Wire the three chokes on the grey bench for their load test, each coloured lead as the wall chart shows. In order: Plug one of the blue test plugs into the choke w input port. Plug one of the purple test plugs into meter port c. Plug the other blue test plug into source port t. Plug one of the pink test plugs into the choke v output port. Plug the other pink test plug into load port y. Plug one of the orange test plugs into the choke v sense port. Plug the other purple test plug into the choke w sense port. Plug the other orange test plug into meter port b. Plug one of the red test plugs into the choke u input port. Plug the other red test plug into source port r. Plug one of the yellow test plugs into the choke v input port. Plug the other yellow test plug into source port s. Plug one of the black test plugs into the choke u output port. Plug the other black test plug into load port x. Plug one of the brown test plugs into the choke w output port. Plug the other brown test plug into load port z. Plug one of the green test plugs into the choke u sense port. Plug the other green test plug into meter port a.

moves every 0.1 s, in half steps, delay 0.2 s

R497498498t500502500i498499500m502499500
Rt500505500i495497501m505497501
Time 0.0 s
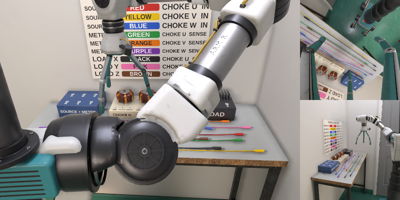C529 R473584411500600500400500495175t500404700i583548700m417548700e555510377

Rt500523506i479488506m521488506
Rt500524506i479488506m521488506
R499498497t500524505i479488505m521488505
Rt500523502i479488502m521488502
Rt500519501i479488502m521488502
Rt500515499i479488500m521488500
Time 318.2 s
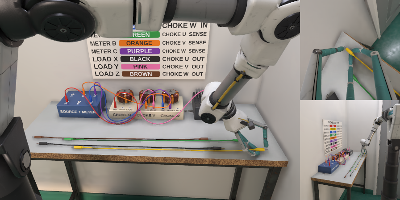C529 R596647416565576497424565504022t500471700i512507700m493506700e557516366

R498498499499500497500i499499500
R498498499
hold
hold
R495498497500500488500
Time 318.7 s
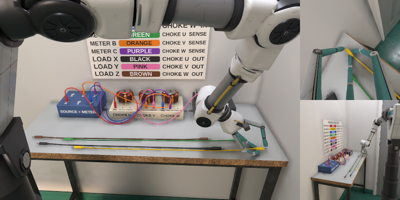C529 R596647416569572496428569504022t500471700i510506700m491506700e557518368

R492500498499500478500
R492500498499500478500
hold
hold
hold
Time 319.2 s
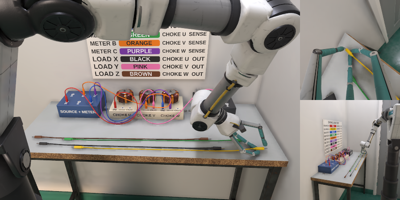C529 R595647416575566496434575503022t500471700i510505700m491506700e555522371

hold
Rt500512500i498499500m502499500
hold
Rt500512500
Rt500506500i497499499m502498499
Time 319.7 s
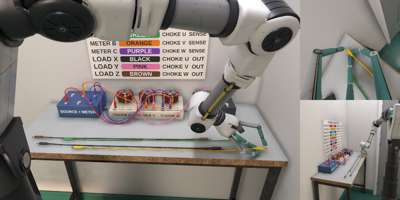C529 R595647416577564496436577503016t500478700i509505700m491506700e555523371

Ri495498499m503497499
Rt500504500i494497498m504496499
Rt500506499i494497498m505496499
Rt500507498i494496497m507497498
Rt500508497m508497497
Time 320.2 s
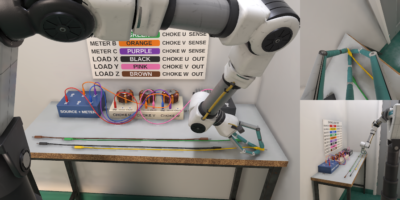C529 R595647416577564496436577503010t500485700i508505700m491504700e555523371

hold
hold
hold
R498480499t500502499i496498498m504497498
R496462500502502501500t500507498i491494496m510493496
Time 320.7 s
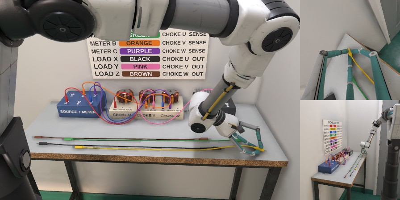C529 R595647416577564496436577503008t500488699i508505700m492505700e555523371

R483442506502506504500t500511496i485491494m516490493
R468432514502514508500t500513495i484490493m517490492
R446426528502524515500
R429426537503530523500t500512496
R416424543504536525500
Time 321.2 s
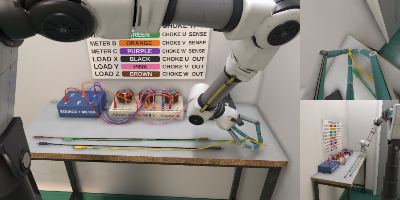C529 R592637417574567493434574507006t500489699i507504699m493504700e557516368

R412426543505538526500
R408436545508538526500
R405448546511538525500
R400462547513538524500
R397472548513538524500
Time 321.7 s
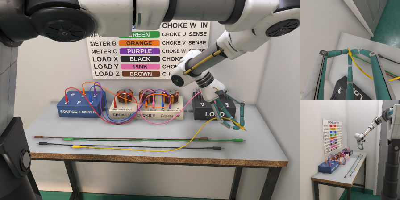C529 R575624425558579480426561527006t500489699i507504699m493504699e557513369

R394476549514538523500
R394480549514538523500
R395480547516536521500
R395480547517536522500
R395480547518538520500
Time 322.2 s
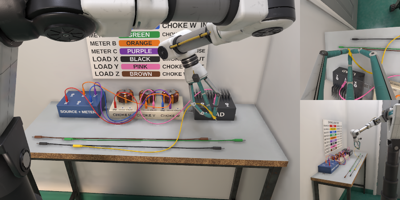C529 R551619436537590476428544554006t500489699i507504699m493504699e555515375

R393480546521538519500
R395480544522538518500e492500521
R393482543523536516500e492498521
R393482543523538516500
R393482543524538514500
